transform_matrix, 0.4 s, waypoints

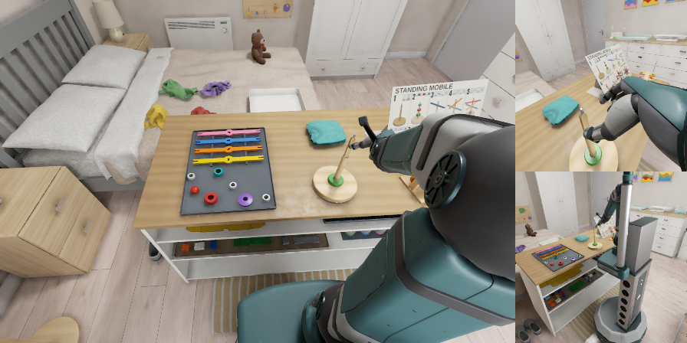R 505 -205 1036, 65 21 -73, 32 -95 1, 39, tips 15 10 125, 15 84 126, 6 44 74. Base. Head -5 50. Camera 17 166 1520, 64 -6 -77, -10 -100 0
matrix: 0.684 0.324 0.654 0.505 0.244 -0.946 0.214 -0.205 0.688 0.013 -0.726 1.036; gripper: 0.039; thumb: 0.015 0.010 0.125; index: 0.015 0.084 0.126; middle: 0.006 0.044 0.074
base: 0.000 0.000 0.000
head: -0.096 0.874

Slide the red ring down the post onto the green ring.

matrix: 0.636 0.501 0.586 0.530 0.380 -0.865 0.328 -0.122 0.672 0.014 -0.741 1.090; gripper: 0.040; thumb: 0.015 0.009 0.125; index: 0.015 0.085 0.126; middle: 0.006 0.044 0.075
base: 0.000 0.000 -0.001
